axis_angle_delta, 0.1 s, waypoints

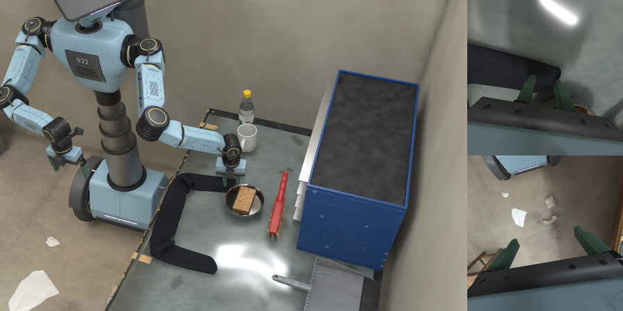R 448 82 168, 0 0 -100, 0 100 0, 110. L 213 614 20, 2 1 -100, -17 98 1, 37. Camera 1439 1000 1569, -65 -20 -73, -30 96 0

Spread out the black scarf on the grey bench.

right position: 0.0 0.0 0.1
left position: 0.0 0.0 -0.6; rotation: -0.14 0.09 -0.99 0.5
